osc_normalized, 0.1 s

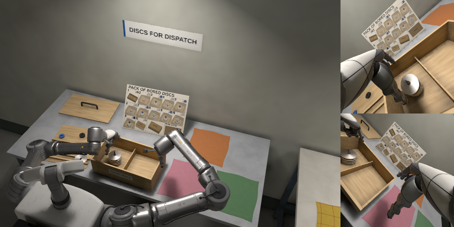R 576 -211 232, 0 0 -100, 95 30 0, 104, tips 9 -10 133, 25 112 135, 6 113 135, -11 113 131. L 617 99 147, 4 0 -100, -100 8 -4, 74, tips 9 10 133, 16 -112 134, 7 -47 80, -11 -43 71. Base. Camera -433 -581 1539, 70 23 -68, 33 -95 2

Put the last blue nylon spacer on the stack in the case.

[0.000, 0.000, 0.000, 0.000, 0.000, 0.000, -1.00, 0.000, 0.000, 0.000, 0.000, 0.000, 0.000, 0.000, 0.000, 0.000, 0.000, 0.000, 0.000, 0.003, 0.022, 0.000, -0.005, 0.005, 0.021, -0.41, 0.000, 0.000, 0.000, -0.003, 0.010, 0.005, 0.000, 0.000, 0.000, 0.000, 0.000, 0.000, 0.000, 0.000, 0.000]
